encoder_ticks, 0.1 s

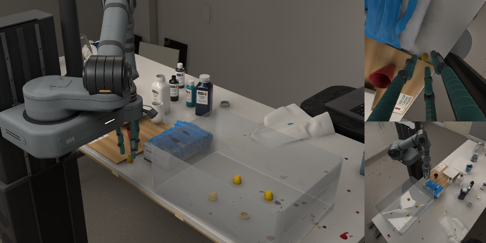R joints -34 -96 56 124 -13 0 -102, 5 310 47, 1 -1 -100, 91 -42 1, 40. Torso joints 829. Base. Camera 1033 -599 904, -58 66 -48, 75 66 0
1660,959,2690,3460,1895,2047,886,40,829,0,0,2048

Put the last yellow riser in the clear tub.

1691,928,2727,3423,1894,2046,888,40,829,0,0,2048
